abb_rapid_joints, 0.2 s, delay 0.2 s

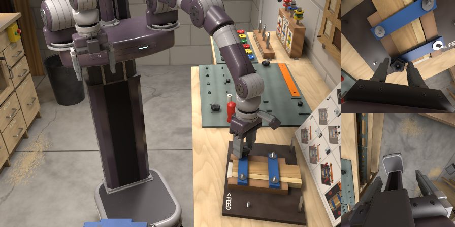R joints -11 -8 29 120 0 39 11, 322 -139 1162, 0 0 -100, 0 -100 0, 94. L joints 5 73 12 46 0 48 -166, 598 232 928, 0 0 -100, 32 -95 0, 49. Torso joints 859. Base. Camera 1322 -286 1630, -78 30 -54, 39 92 -4
T_ROB_R: MoveAbsJ [-10.8,-8.0,29.3,120.0,-0.1,38.8,10.9], vmax, fine, tool0;
T_ROB_R: g_MoveTo 94.0;
T_ROB_L: MoveAbsJ [4.6,73.1,12.2,46.3,0.0,48.4,-165.9], vmax, fine, tool0;
T_ROB_L: g_MoveTo 48.8;
Set_torso [859.2];
Set_base [0.0,0.0,0.0];

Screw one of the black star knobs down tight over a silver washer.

T_ROB_L: MoveAbsJ [4.5,72.8,12.5,46.6,-0.2,47.9,-134.2], vmax, fine, tool0;
Set_base [0.0,0.1,0.0];
